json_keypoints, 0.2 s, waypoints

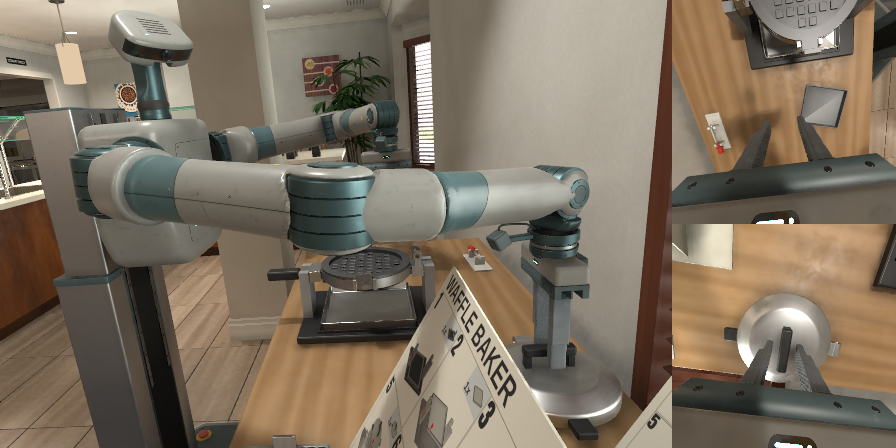R 768 -301 825, 0 0 -100, 0 100 0, 42. L 556 220 949, 0 0 -100, -100 2 0, 50. Base. Camera 500 -920 1217, -8 97 -25, 99 6 -9
{"right": {"points": [767.5, -301.3, 945.4, 767.6, -332.1, 825.4, 767.7, -270.4, 825.5]}, "left": {"points": [555.7, 219.6, 1069.4, 521.4, 220.1, 949.3, 591.1, 219.0, 949.6]}, "base": [0.0, 0.0, 0.000]}

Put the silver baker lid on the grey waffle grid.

{"right": {"points": [767.5, -300.7, 941.4, 767.7, -331.5, 821.4, 767.7, -269.8, 821.4]}, "left": {"points": [555.7, 219.9, 1069.4, 521.4, 220.4, 949.3, 591.1, 219.3, 949.6]}}
